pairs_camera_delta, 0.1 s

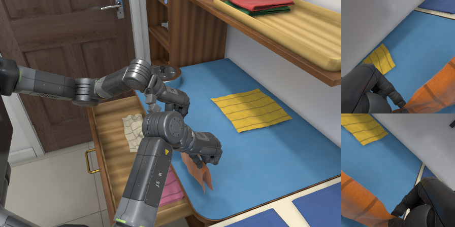R 89 136 739, 9 77 63, 89 -35 30, 0, tips 15 37 125, 17 51 126, 7 45 62, -10 43 56, -22 41 51. L 30 26 899, 10 78 62, -97 20 -10, 0, tips 15 -30 125, 18 -44 123, 6 -45 63, -10 -43 56, -22 -42 51. Base. Camera 1470, -3 -79 -61

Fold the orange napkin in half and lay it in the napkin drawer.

R: position x=+0 y=-1 z=+0 thumb thumb_x=+1 thumb_y=+14 thumb_z=-4 index index_x=+1 index_y=-11 index_z=-4 middle middle_x=+0 middle_y=+0 middle_z=+0 ring ring_x=+0 ring_y=+0 ring_z=+0 little little_x=+0 little_y=+0 little_z=+0 | L: position x=+0 y=+0 z=+0 rotation rx=+0.0 ry=+0.0 rz=+0.0 thumb thumb_x=+1 thumb_y=-10 thumb_z=-2 index index_x=+1 index_y=+5 index_z=-2 middle middle_x=+0 middle_y=+0 middle_z=+1 ring ring_x=+0 ring_y=+0 ring_z=+0 little little_x=+0 little_y=+0 little_z=+0 | base forward=-52 left=+13 turn_left=-0.1
